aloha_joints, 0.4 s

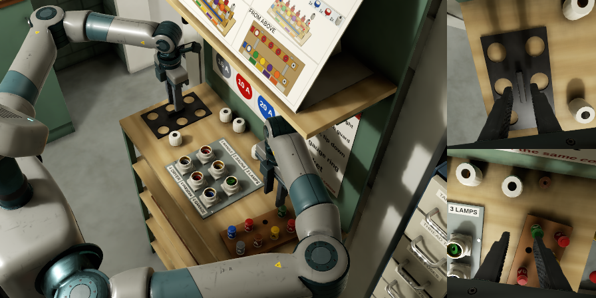R joints 97 33 -93 101 -84 90 -110, 610 -148 83, 1 1 -100, -5 -100 -1, 40. L joints 93 53 -91 104 -88 90 -133, 598 324 55, 1 0 -100, -6 -100 0, 30. Torso joints 639. Base. Camera 54 -696 1202, 37 52 -77, 81 -59 -1
[1.631, 0.928, -1.597, 1.810, -1.538, 1.575, -2.320, 0.23, 1.696, 0.583, -1.616, 1.757, -1.471, 1.565, -1.918, 0.31, 0.639, 0.000, 0.000, 0.000]

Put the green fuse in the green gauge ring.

[1.631, 0.927, -1.597, 1.810, -1.538, 1.576, -2.320, 0.23, 1.689, 0.633, -1.618, 1.748, -1.481, 1.572, -1.977, 0.31, 0.639, 0.000, 0.000, 0.000]
